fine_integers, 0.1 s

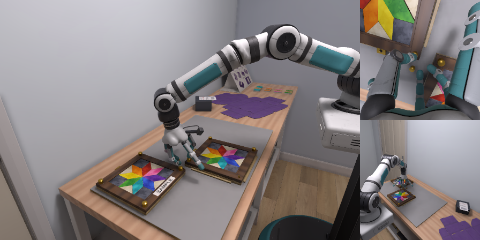R 617 320 57, -17 -17 -97, 68 69 -24, 34, tips 0 -25 147, 113 -36 129, 15 21 147, -15 20 147, -113 -36 129. Base. Camera 296 937 520, 43 -81 -40, -89 -46 -3
61732,31980,5692,-11545,-28055,3360,3418,0,-2478,14688,11258,-3624,12937,1489,2071,14681,-1476,2015,14692,-11300,-3635,12909,0,0,0

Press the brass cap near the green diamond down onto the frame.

61831,31741,6755,-11666,-28349,2473,4103,0,-3249,14950,11264,-3636,12928,1564,2153,14688,-1532,2101,14698,-11229,-3625,12925,-11,-3,-2
